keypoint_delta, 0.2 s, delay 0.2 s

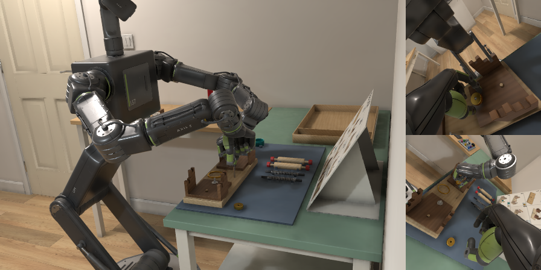R 55 450 1086, -1 100 0, 40 0 92, 13, tips 17 27 107, 17 66 108, 6 43 74, -10 40 66, -22 39 59. L 51 552 1352, 0 100 0, 91 0 -41, 8, tips -1 -30 124, 31 -63 126, 7 -44 70, -10 -42 62, -21 -41 56. Base. Camera 608, -3 31 95, 100 9 0

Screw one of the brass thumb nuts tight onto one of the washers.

R500500500t500500500i500500500m500500500r500500500l500500500 L500500500507500498494500504t518503499i484497499m500500500r500500500l500500500 B500500500
